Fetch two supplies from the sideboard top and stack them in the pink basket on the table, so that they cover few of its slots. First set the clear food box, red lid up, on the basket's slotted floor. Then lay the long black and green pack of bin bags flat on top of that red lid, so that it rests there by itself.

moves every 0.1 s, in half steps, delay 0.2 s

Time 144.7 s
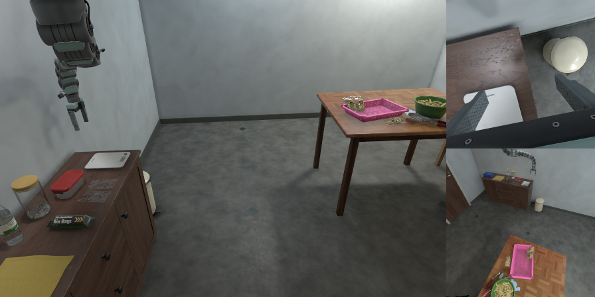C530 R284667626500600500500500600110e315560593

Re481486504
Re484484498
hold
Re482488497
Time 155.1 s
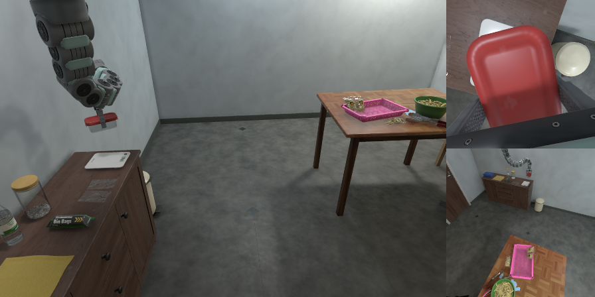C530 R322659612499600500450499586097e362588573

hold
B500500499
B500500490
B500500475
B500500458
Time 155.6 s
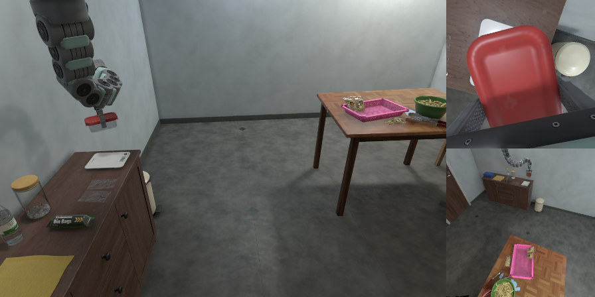C530 R323659612499600500451499587097e363588574

B500500445
B500500437
B500500436
B500500441
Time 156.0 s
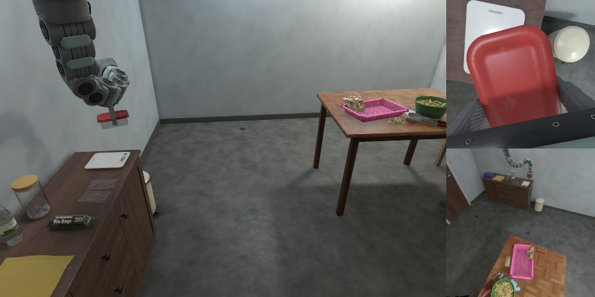C530 R343659623499600500465499594097e375588579

B500500451
B500500465
B500500483
hold
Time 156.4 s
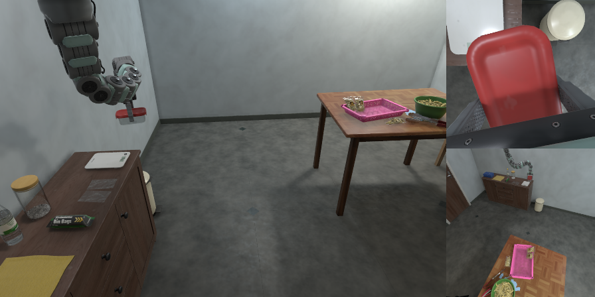C530 R363659631499600501479499598097e388588582

hold
hold
hold
hold
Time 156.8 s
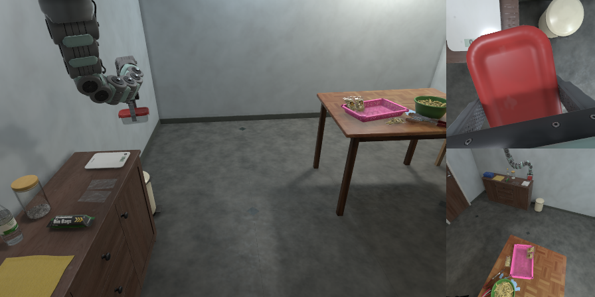C530 R364659631500600501480499598097e389588582

B498499500
B495497500
B490494500
B484491500
B479487500
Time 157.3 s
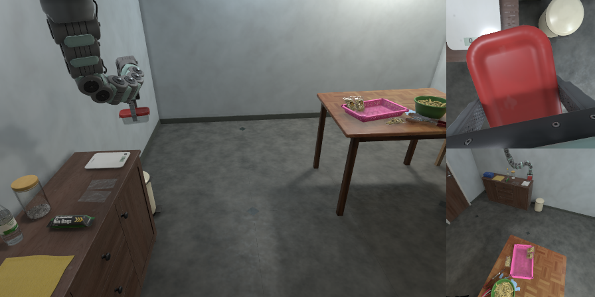C530 R366659631500600501480499598097e391588582

B474484500
B470482500
B466480500
B462478501
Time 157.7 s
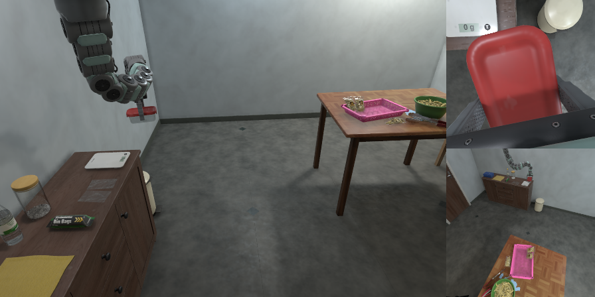C530 R379659634500600501480499598097e404588585

B458475501
B454473500
B451471500
B448469501
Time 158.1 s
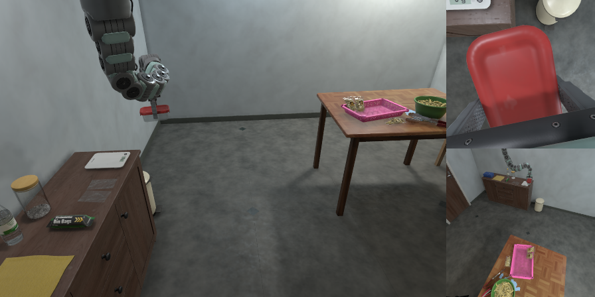C530 R399659638500600501480499598097e424588590

B445467501
B443466500
B441465500
B440464501
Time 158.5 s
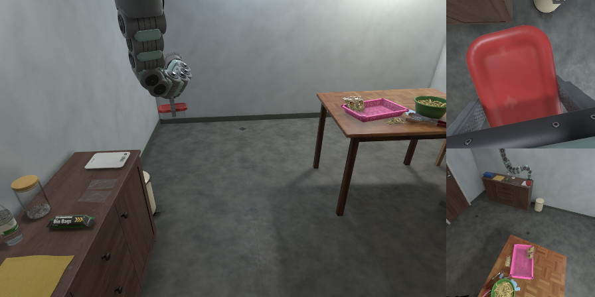C530 R422659644500600501480499598097e444588594

B438463501
B438463501
B437463500
B437463500
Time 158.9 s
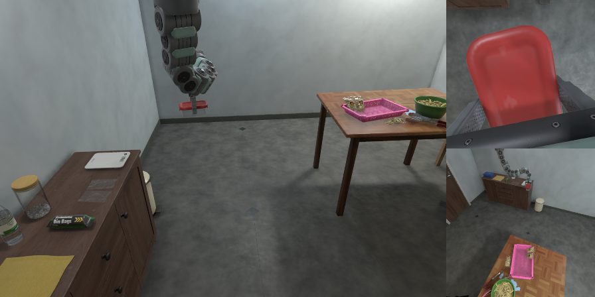C530 R457659651500600501479499598097e482588603

B438463501
B439463501
B440464501
B442465500
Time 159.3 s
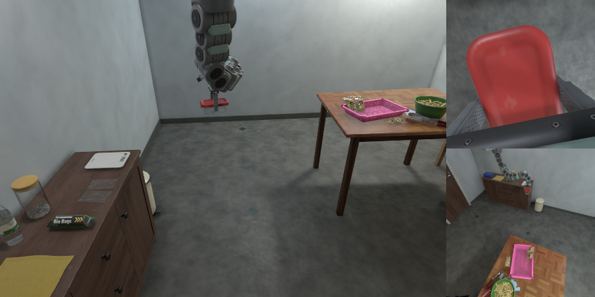C530 R487659658500600501479499598097e513588610

B444467500
B446468501
B449470501
B452472500
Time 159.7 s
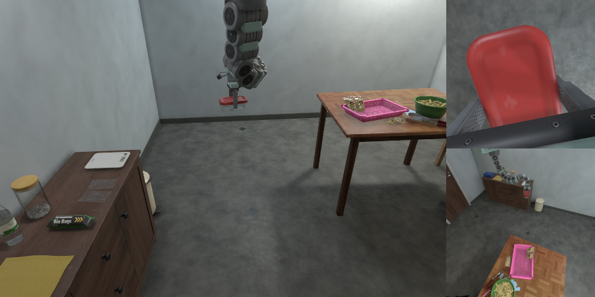C530 R516659664500600501479499598097e541588616

B455473500
B459475501
B463478501
B468481500
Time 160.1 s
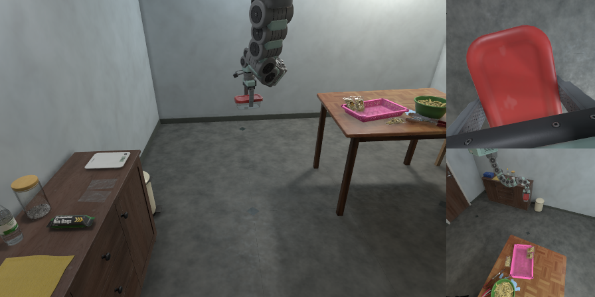C530 R536659669500600501479499598097e559588620

B472483500
B476486500
B481489500
B486492500
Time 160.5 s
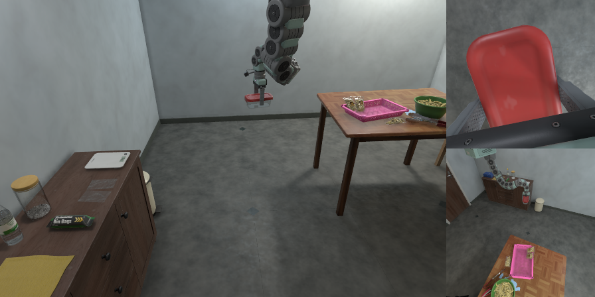C530 R553659673500600501479499598097e578588624

B491495500
hold
B498498500
B494496500
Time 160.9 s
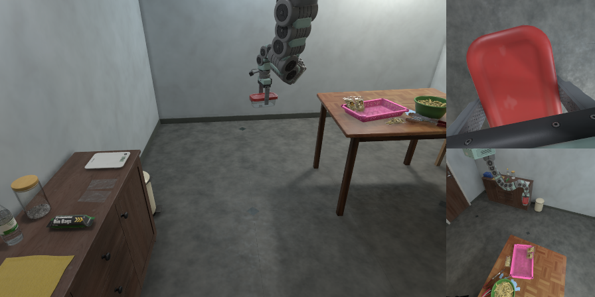C530 R558659674500600501479499598097e583588625

B488493500
B483490500
B479487501
B474484501
